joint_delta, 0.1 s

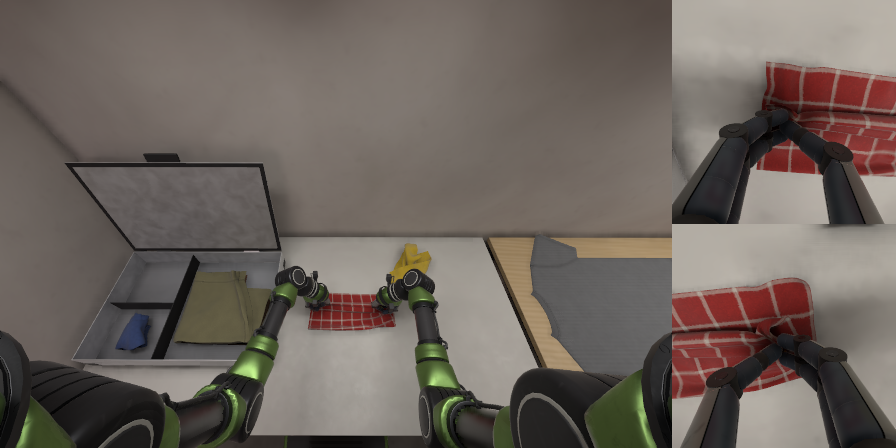R joints 5 -1 82 40 -85 80, 444 -182 29, 0 0 -100, -1 -100 0, 0, tips 0 -11 145, 12 1 146, -12 1 146. L joints -12 2 78 41 -75 92, 456 70 29, 1 0 -100, -2 -100 0, 0, tips 0 4 145, 12 -4 147, -12 -1 146. Torso joints 780. Base. Head 0 52. Camera 109 0 979, 62 0 -79, 0 -100 0

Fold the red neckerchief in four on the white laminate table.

R501507486500505495500t500512495i500491496m500492496 L502508484501505494500t500486493i500512494m500509496 B500500500
